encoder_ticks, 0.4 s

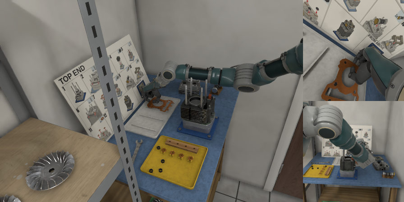R joints 40 30 -26 63 31 -56 11, 701 -298 814, 3 -1 -100, 100 -5 3, 4, tips 18 32 106, 19 60 108, 6 44 68, -10 40 61, -21 40 55. Torso joints 719. Base. Camera 252 490 1443, 41 -72 -57, -90 -43 -10
2507,2384,1755,2760,2400,1413,2172,4,18,32,106,19,60,108,6,44,68,-10,40,61,-21,40,55,719,0,0,2048

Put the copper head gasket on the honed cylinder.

2522,2407,1765,2829,2408,1339,2188,0,18,35,105,19,57,106,6,44,66,-10,41,58,-21,41,53,719,0,0,2048
